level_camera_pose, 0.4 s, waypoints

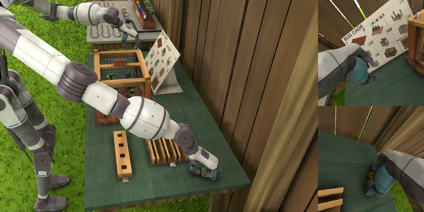R 230 939 803, 0 100 2, 94 0 -33, 23, tips 24 28 133, 25 89 135, 9 55 93. L -164 763 1744, 1 100 0, -98 1 -20, 34, tips 21 -31 153, 34 -85 155, 9 -85 155. Base. Camera 939, 2 58 82, 100 -3 0
R558735451500600502594500467023t500500500i500500500m500500500 L459691686501600500402501480034t500500500i500500500m500500500 B500500500

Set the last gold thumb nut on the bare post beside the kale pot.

R558735451500600502595500468015t500505500i501493500 B499500500
